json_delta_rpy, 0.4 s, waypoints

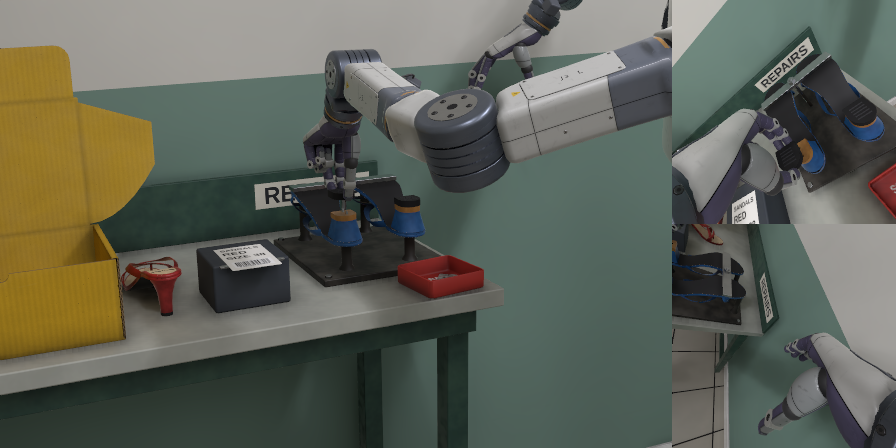R 388 -475 249, 0 0 -100, 100 0 0, 96, tips 15 -12 123, 21 106 124, 4 106 125, -13 107 122, -28 104 102. L 620 -60 152, 0 0 -100, -56 83 0, 33, tips 15 -21 124, 23 -69 126, 7 -68 125, -10 -42 56, -22 -41 51. Base. Camera 272 1380 494, 23 -94 -26, -97 -23 -3

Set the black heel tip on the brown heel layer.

{"right": {"position": {"x": -0.1, "y": 0.4, "z": 0.2}}, "left": {"position": {"x": 0.2, "y": -17.0, "z": -19.1}, "rotation": {"roll": -0.1, "pitch": -0.1, "yaw": 0.2}, "grip": 0.19, "thumb": {"thumb_x": 0.8, "thumb_y": -12.2, "thumb_z": -2.0}, "index": {"index_x": -0.7, "index_y": 6.1, "index_z": -1.2}, "middle": {"middle_x": -0.3, "middle_y": 5.9, "middle_z": -1.9}, "ring": {"ring_x": -0.4, "ring_y": 0.4, "ring_z": 0.0}, "little": {"little_x": 0.4, "little_y": -0.1, "little_z": -0.2}}, "base": {"forward": 0.0, "left": -0.1, "turn_left": 0.0}}
